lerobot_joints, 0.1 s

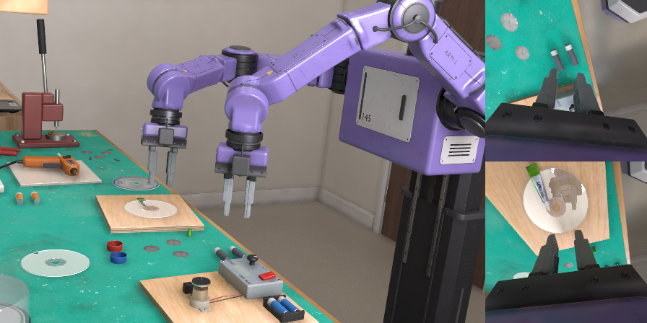R joints 90 25 85 67 70 90 120, 634 -112 88, 9 17 -98, -96 28 -3, 28. L joints 132 -6 11 80 11 -62 92, 576 142 103, 0 0 -100, -86 50 0, 29. Torso joints 705. Camera 1168 1200 503, -47 -85 -24, -88 47 10
{"right_j1.pos": 90.3, "right_j2.pos": 25.4, "right_j3.pos": 84.7, "right_j4.pos": 66.5, "right_j5.pos": 70.2, "right_j6.pos": 89.6, "right_j7.pos": 120.1, "right_grip.pos": 30, "left_j1.pos": 132.2, "left_j2.pos": -5.6, "left_j3.pos": 11.2, "left_j4.pos": 79.8, "left_j5.pos": 10.7, "left_j6.pos": -61.6, "left_j7.pos": 91.6, "left_grip.pos": 30, "t1.pos": 704.9}

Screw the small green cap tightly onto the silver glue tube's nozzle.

{"right_j1.pos": 93.0, "right_j2.pos": 24.1, "right_j3.pos": 79.1, "right_j4.pos": 58.2, "right_j5.pos": 70.5, "right_j6.pos": 96.9, "right_j7.pos": 103.9, "right_grip.pos": 30, "left_j1.pos": 125.5, "left_j2.pos": -12.8, "left_j3.pos": 13.3, "left_j4.pos": 67.9, "left_j5.pos": 13.9, "left_j6.pos": -66.5, "left_j7.pos": 98.3, "left_grip.pos": 30, "t1.pos": 704.8}
